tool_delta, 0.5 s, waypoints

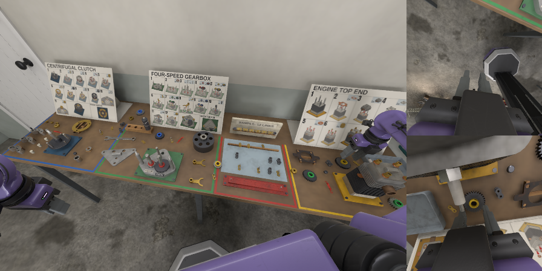R 671 579 382, 0 100 0, -99 0 17, 40. L -428 473 129, 0 100 0, 100 0 -2, 23. Base. Camera 633, 0 75 66, 100 0 0

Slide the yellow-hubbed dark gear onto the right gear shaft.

R499500532500500501500 L500500500 B500500500
